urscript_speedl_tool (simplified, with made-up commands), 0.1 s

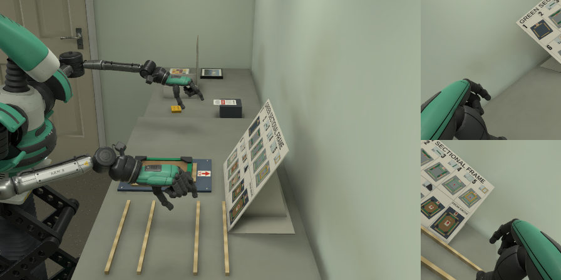R -64 596 954, 46 89 4, 88 -46 7, 36, tips 15 12 125, 15 81 125, 7 44 74, -10 40 66, -21 39 60. L -65 598 1705, 46 89 -5, -88 46 9, 49, tips 15 -3 124, 15 -91 126, 6 -44 74, -10 -40 66, -21 -39 59. Base. Camera 760, 1 41 91, 100 -2 0

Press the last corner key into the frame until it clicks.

right: speedl(in_tool([0.000, 0.000, 0.000, 0.00, 0.00, 0.00]), a=5)
right: rq_move(160)
right: set_thumb([0.000, 0.000, 0.000])
right: set_index([0.000, 0.000, 0.000])
right: set_middle([0.000, 0.000, 0.000])
right: set_ring([0.000, 0.000, 0.000])
right: set_little([0.000, 0.000, 0.000])
left: speedl(in_tool([0.000, 0.000, 0.000, 0.00, 0.00, 0.00]), a=5)
left: rq_move(124)
left: set_thumb([0.000, 0.000, 0.000])
left: set_index([0.000, 0.000, 0.000])
left: set_middle([0.000, 0.000, 0.000])
left: set_ring([0.000, 0.000, 0.000])
left: set_little([0.000, 0.000, 0.000])
set_base([0.000, 0.000, 0.00])
